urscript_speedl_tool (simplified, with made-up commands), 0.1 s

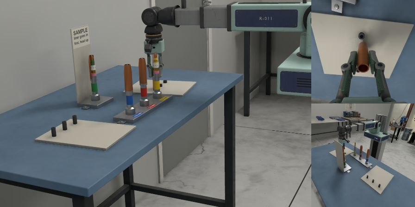R -23 477 1967, 0 100 0, -98 0 20, 26. Camera 1388, -1 29 96, 100 5 0

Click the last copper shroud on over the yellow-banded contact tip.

speedl(in_tool([0.000, 0.000, -0.080, 0.00, 0.00, 0.00]), a=5)
rq_move(253)
